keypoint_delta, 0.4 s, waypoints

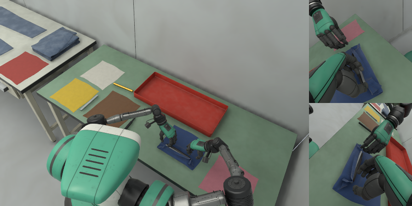R 251 1182 641, -2 100 -2, -79 0 62, 30, tips 15 24 124, 21 70 125, 4 69 125, -13 70 122, -27 72 109. L 98 1204 733, -6 99 -10, -81 1 59, 31, tips 15 -24 124, 21 -70 125, 4 -69 125, -13 -70 121, -28 -72 109. Base. Camera 1274, 2 76 65, 100 -3 0

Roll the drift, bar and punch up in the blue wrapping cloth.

R490486483500500508507500502t500500500i500500500m500500500r501500501l499500501 L483512473520502521510502523t500500500i500500500m500500500r500500500l500500500
